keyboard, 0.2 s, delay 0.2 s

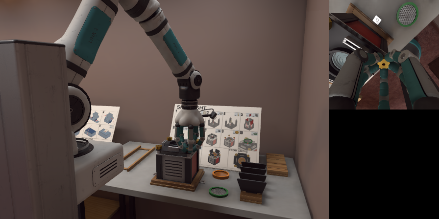R 87 303 913, 0 100 -1, -58 -1 -81, 19, tips 0 -18 145, 16 -6 146, 10 14 146, -11 15 147, -18 -5 146. Base. Camera 1262, 0 17 99, 100 1 0

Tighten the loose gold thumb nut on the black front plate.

> r1 q2 l1 z2 index 1 0 0 middle 0 1 0 ring 0 1 -1 little -1 0 0
